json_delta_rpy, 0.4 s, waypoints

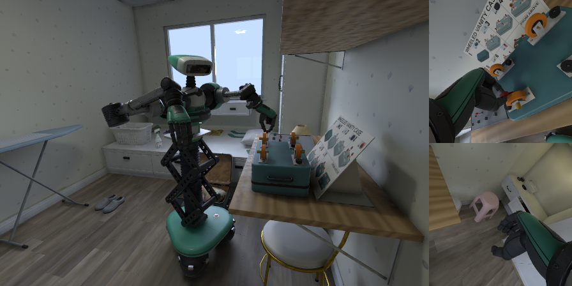R 423 -490 1116, 1 1 -100, 82 -57 0, 42, tips 15 18 125, 21 75 125, 4 76 125, -12 76 122, -28 78 109. L 550 -30 1074, -13 24 -96, -93 -38 3, 0, tips 16 -36 124, 16 -56 125, 7 -45 63, -10 -43 56, -22 -42 51. Base. Camera 926 -1003 1336, -56 77 -30, 81 58 -4

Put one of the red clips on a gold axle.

{"right": {"position": {"x": -0.3, "y": -0.2, "z": 0.2}, "rotation": {"roll": 0.1, "pitch": 0.0, "yaw": 0.0}, "thumb": {"thumb_x": 0.0, "thumb_y": 0.4, "thumb_z": -0.7}, "index": {"index_x": 0.0, "index_y": 0.2, "index_z": 0.0}, "middle": {"middle_x": 0.0, "middle_y": 0.1, "middle_z": 0.0}, "ring": {"ring_x": 0.0, "ring_y": 0.2, "ring_z": 0.0}, "little": {"little_x": 0.1, "little_y": -0.2, "little_z": 0.0}}, "left": {"position": {"x": 2.4, "y": -11.6, "z": -2.4}, "rotation": {"roll": 11.7, "pitch": 4.3, "yaw": 0.2}, "thumb": {"thumb_x": 2.2, "thumb_y": -16.2, "thumb_z": -6.1}, "index": {"index_x": 2.7, "index_y": 17.2, "index_z": -7.0}, "middle": {"middle_x": 0.0, "middle_y": 0.0, "middle_z": -0.2}, "ring": {"ring_x": -0.1, "ring_y": -0.3, "ring_z": -0.2}, "little": {"little_x": 0.7, "little_y": 0.9, "little_z": 0.8}}}
